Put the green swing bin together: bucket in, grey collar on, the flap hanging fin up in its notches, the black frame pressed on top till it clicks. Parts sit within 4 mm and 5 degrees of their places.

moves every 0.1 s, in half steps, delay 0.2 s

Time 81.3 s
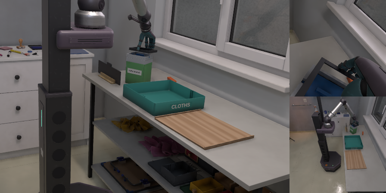C519 R507612816484599503548505588096t515486623i521607624m504606625r487606621l472599605e474492741

hold
R490510495504498504500
R482520494507498509500
R480522494507500509500
R486516495
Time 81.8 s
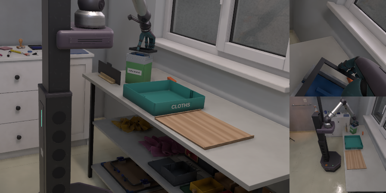C519 R506612816483599503548505588096t515486623i521607624m504606625r487606621l472600605e476492740

R484510495
R483508492
R481514490502500498500
R489510491503500494500e606544439
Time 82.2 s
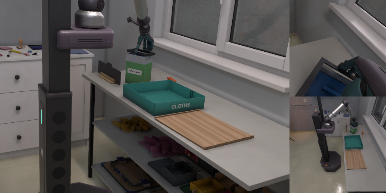C519 R504616815480598506547504588096t515487623i521607624m504606625r487606621l472600605e486494736

R497506494505500490500i500494502m500497501
R498500498505500488500t499514503
R498502502505500490500
R500502504505500492500t499510502i500496501m500498500r500497501
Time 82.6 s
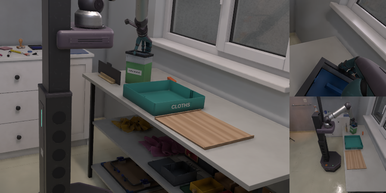C519 R502618814483598507548502588096t516487623i521607624m504607625r487606621l472600605e501500727

Rt500504501i500499500m500499500r500499500l500501500
R500502498t500499500i500502499m500502499r500501500
Rt500498499i500505498m500504498r500504499l500502499
Rt500496498i500508496m500506497r500506498l500504498
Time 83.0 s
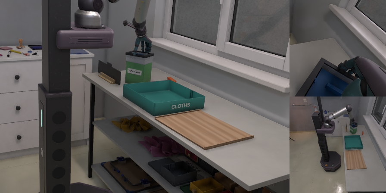C519 R502619815488599510548497588096t515486622i521606624m504606625r487605621l472600605e506505724

Rt500494496i500508495m500506497r500508496l500509494
Rt500496497i500507496
Rt500499499i500505497
Rt502501500i500504497
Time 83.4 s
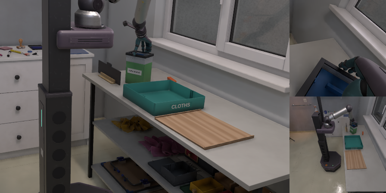C519 R502619815488599510548497588096t515481620i521609623m504612622r487611619l472604603e507505724

hold
hold
Rt498500500
Rt498500500
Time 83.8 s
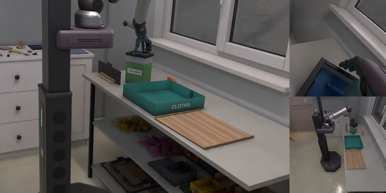C519 R502619815488599510548497588096t517480619i521611622m504614621r487615617l473606601e507505724

hold
R498494498498500498500
R498480498495500493500l499504497
R496464498489500487500t500505503i500492503m500494504r500494504l499495503
R494454497485500483500t500511505i500485503m500487504r500488504l499491505e429440532
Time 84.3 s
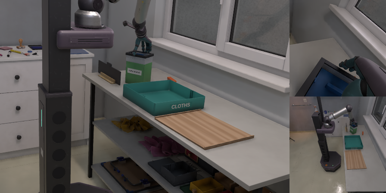C519 R502619815488599509548497588096t515480619i521611622m504614621r487615617l473606601e506505724

R492454497486502481500t500511505m500487503r500487504
R494468495489502485500t500510503i500495500m500488501r500488501
Rt500507501i501499499m500495500
Rt500506500m500496500r500495500
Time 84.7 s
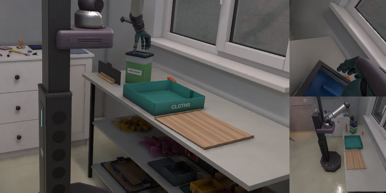C519 R502612815498600502548499588094t515490623i521596626m504601625r487603621l473595607e496495729

R500498498t500502500i500499500m500499500
Rt499502500m500498500
Rm500499500
hold
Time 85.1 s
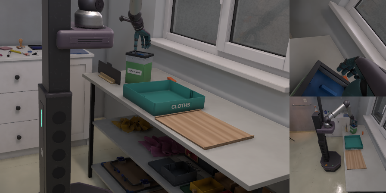C519 R502611815500600500548500588085t516496624i521596625m504597625r487597621l473595607e493493729

Rt500501500
R498506496
R498522496
R498534496
R498536498
R498532498
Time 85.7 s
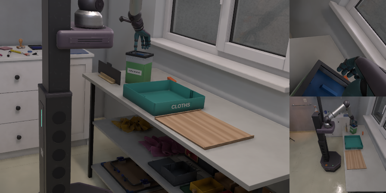C519 R502612815500600500548500588083t515498624i521596625m504596625r487596622l473595607e494494730

R500526498
R498528496
R499528494
R499508494m500503502
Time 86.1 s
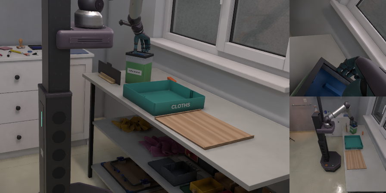C519 R502616815501600501548499588083t515497624i521596625m504594624r487596622l473595607e495498732

R497474492t501502501
R499456494t501502501m500503502
R498458496
Rt501500500m500499500
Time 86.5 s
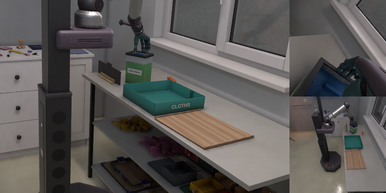C519 R502616815501600500548500588083t515498624i521596625m504596625r487596622l473595607e494497732

Rt500499499
Rm500499499
Rt500499500
R500506496
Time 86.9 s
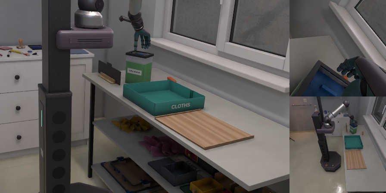C519 R501611815500600500548500588083t515498624i521596625m504596626r487596622l473595607e492493730

R500522496
R500534496
R498536498
R498530498
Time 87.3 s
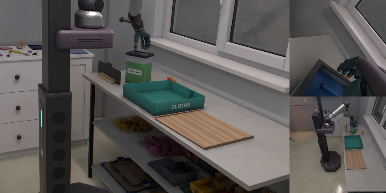C519 R502613815500600500548500588084t515497624i521596625m504596625r487596622l473595607e493494730

R498526498
R498530496t500501500
R498534496m500501502
R499536494t500503500
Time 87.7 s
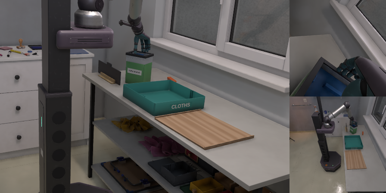C519 R502617815501600501548498588084t515496624i521595625m504595624r487596622l473595607e494498732

Rm501503502
R499512492t500504501i501502500
R499472494t500505501
R498454496m501503502
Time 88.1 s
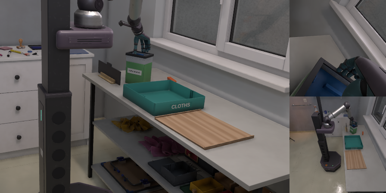C519 R502617815502600502548497588084t515495624i521595625m504594624r487596622l473595607e495499732

R498454498
Rt500499500m500499500
Rl500502499
hold
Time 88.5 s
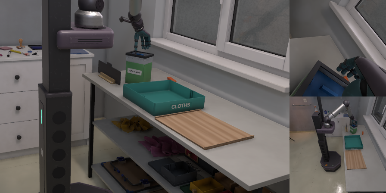C519 R502611815500600500548500588083t515500625i521596625m505598626r487596622l473595607e492494731

Ri500499500
R496490496t500488498i500511498m499512499r500512499l499508496
R491472493t500481494i500519494m499518495r500518496l499517490
R479454490m500517494r500517495
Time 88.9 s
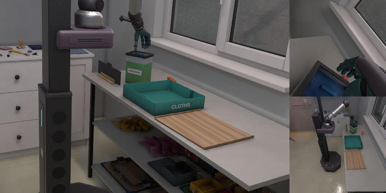C519 R502611815500600500548500588084t515498624i521596625m505596626r487596622l473595607e491493730

R463440487t500490494
R447436483t500496497r500504498l500504497
R434436480
R432442478l500501499
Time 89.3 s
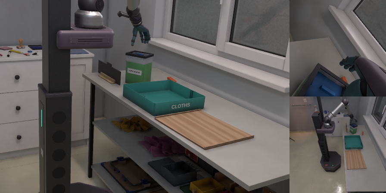C519 R498603814500600500548500588096t515480618i521615619m504615620r487615617l472611597e489488728

R438452478
R455466484t502500500
R475482490t501500500
hold
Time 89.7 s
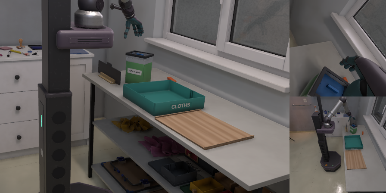C519 R487594810500600500548500588096t515479617i522615619m504615620r487616617l472611598e483479724

hold
hold
hold
hold
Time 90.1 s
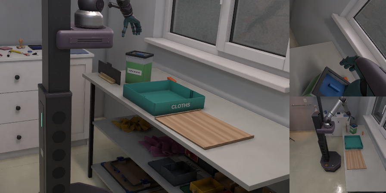C519 R485592810500600500548500588096t516479617i522615619m504615620r487616617l472611598e481477723

hold
hold
hold
hold
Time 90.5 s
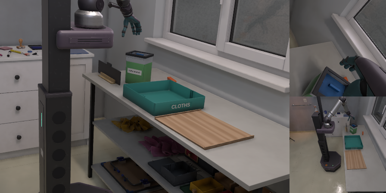C519 R485592810500600500548500588096t516479617i522615619m504615620r487616617l472611598e481477723

hold
hold
hold
hold
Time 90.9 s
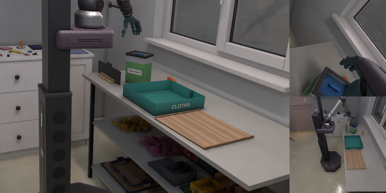C519 R485592810500600500548500588096t516479617i522615619m504615620r487616617l472611598e481477723

done
